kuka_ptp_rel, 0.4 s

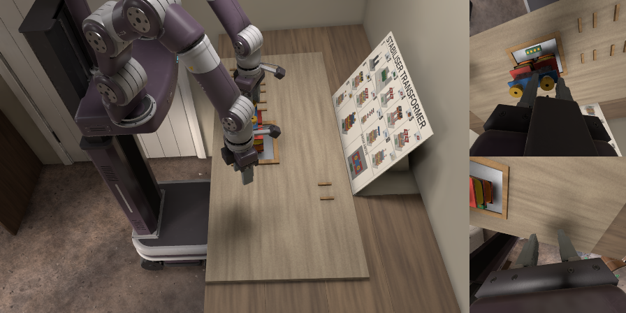R joints 28 13 34 104 0 30 125, 357 -351 170, -1 0 -100, 45 -89 -1, 40. L joints -40 27 30 83 0 40 -167, 385 -88 167, 0 0 -100, 46 89 0, 37. Torso joints 813. Base. Camera 411 -958 1007, -7 62 -78, 100 1 -9

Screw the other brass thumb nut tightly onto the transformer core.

R: PTP_REL {A1 0.10, A2 0.04, A3 0.01, A4 -0.02, A5 0.06, A6 -0.01, A7 -0.15}
L: PTP_REL {A1 -0.45, A2 0.13, A3 -0.17, A4 -0.18, A5 -0.76, A6 0.41, A7 6.86}
L: GRIP(41.9)
